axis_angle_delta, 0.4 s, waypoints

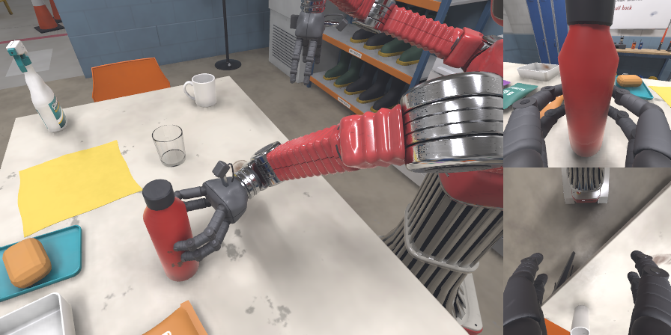R 544 1 196, 0 0 -100, 0 100 0, 126, tips 18 -74 147, 18 74 147, -18 74 147, -18 -74 147. L 640 568 104, 49 86 -16, 87 -50 0, 57, tips 19 37 146, 18 -36 146, -18 -37 146, -18 37 146. Camera 402 799 532, 27 -70 -67, -94 -35 -1

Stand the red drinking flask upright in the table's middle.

right position: 0.0 0.1 0.0; ring: 0.0 0.0 0.0
left position: 0.0 0.0 -0.4; rotation: -0.93 0.35 -0.03 0.4; gripper: 4.5; thumb: 0.0 0.1 0.0; index: 0.0 0.0 0.1; middle: 0.0 0.0 0.1; ring: 0.0 0.0 0.1
